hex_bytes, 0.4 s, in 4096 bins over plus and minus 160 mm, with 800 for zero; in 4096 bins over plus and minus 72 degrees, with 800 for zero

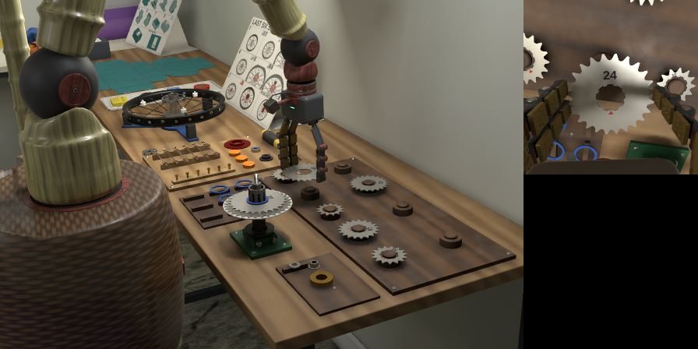R 62 599 1472, 0 100 0, 58 0 -82, 100. Camera 1487, -2 38 92, 100 6 0

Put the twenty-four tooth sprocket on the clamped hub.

4FD95D4E980B80587E497
